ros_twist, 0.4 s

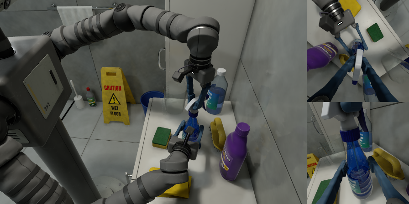R 626 -26 113, 37 89 -26, 92 -38 0, 58. L 624 -31 246, 0 0 -100, -49 87 0, 14. Camera 498 -550 711, -3 76 -65, 100 0 -5

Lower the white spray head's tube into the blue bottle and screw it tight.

right_twist: {linear: {x: 0.000, y: 0.000, z: 0.000}, angular: {x: 0.00, y: 0.00, z: 0.00}}
right_gripper: {position: 0.053}
left_twist: {linear: {x: 0.002, y: 0.000, z: -0.001}, angular: {x: 0.01, y: -0.01, z: -0.79}}
left_gripper: {position: 0.000}
